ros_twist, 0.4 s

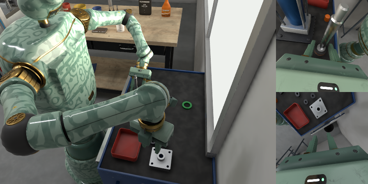R 518 -325 242, 0 0 -100, 95 -32 0, 32. L 362 95 37, -7 -78 -62, -100 9 1, 44. Base. Camera 575 -636 795, -19 68 -71, 97 22 -5

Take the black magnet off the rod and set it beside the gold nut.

right_twist: {linear: {x: 0.000, y: 0.000, z: 0.000}, angular: {x: 0.00, y: 0.00, z: 0.00}}
right_gripper: {position: 0.032}
left_twist: {linear: {x: 0.001, y: 0.001, z: 0.092}, angular: {x: 0.00, y: 0.00, z: 0.00}}
left_gripper: {position: 0.035}
cmd_vel: {linear: {x: 0.000, y: 0.000}, angular: {z: 0.000}}
